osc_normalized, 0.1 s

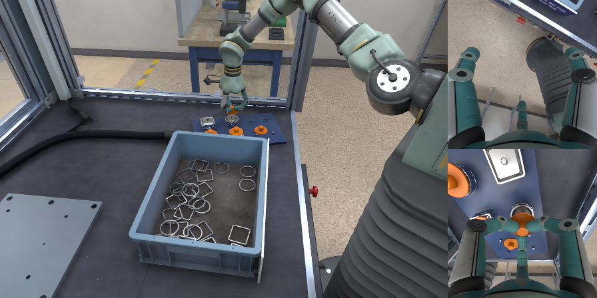R -15 -723 79, 0 0 -100, -99 -11 0, 14, tips 0 -15 132, 14 8 131, -13 7 132. L 481 107 377, 0 0 -100, 0 -100 0, 142, tips 0 82 147, 71 -41 147, -71 -41 147. Base. Camera 702 -100 703, -55 -51 -65, -68 74 0

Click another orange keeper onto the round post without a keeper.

[0.001, 0.000, -0.033, 0.000, 0.000, 0.000, 1.00, 0.000, 0.000, 0.000, 0.000, 0.000, 0.000, 0.000, 0.000, 0.000, 0.000, 0.000, 0.000, 0.000, 0.000, 0.000, -1.00, 0.000, 0.000, 0.000, 0.000, 0.000, 0.000, 0.000, 0.000, 0.000, 0.000, 0.000, 0.000]
